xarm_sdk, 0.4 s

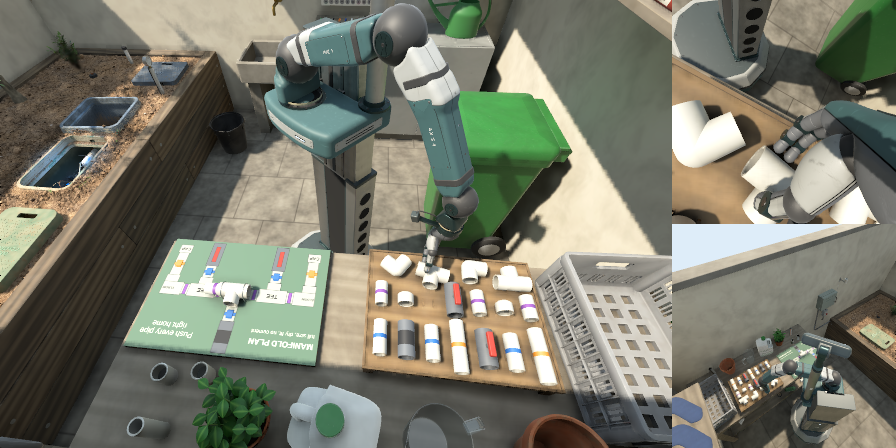R 69 533 980, 54 27 -80, -71 -37 -60, 46, tips 15 16 124, 24 77 125, 6 78 126. Base. Camera 537 697 1732, -39 -47 -79, -75 67 -2
arm.set_servo_cartesian([69.1, 533.0, 980.2, -143.1, -0.3, -62.8])
arm.set_gripper_position(408)
arm.move_thumb(15.2, 16.4, 124.2)
arm.move_index(23.9, 77.5, 125.4)
arm.move_middle(6.2, 77.6, 125.5)
base.move(0.0, 0.0, 0.0)

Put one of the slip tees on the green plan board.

arm.set_servo_cartesian([72.8, 534.6, 967.9, -143.1, -0.3, -62.7])
arm.set_gripper_position(409)
arm.move_thumb(15.5, 16.2, 124.2)
arm.move_index(23.8, 77.6, 125.4)
